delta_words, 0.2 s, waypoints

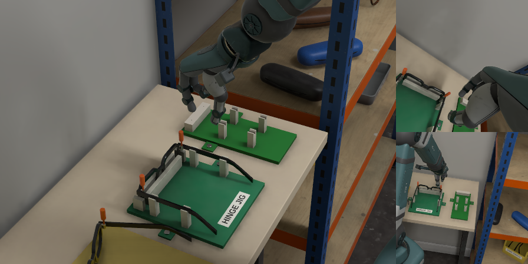R -10 638 869, 0 100 0, -74 0 67, 21, tips 15 22 124, 15 72 125, 7 44 74. Camera 775, -2 62 79, 100 3 0

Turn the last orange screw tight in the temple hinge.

done
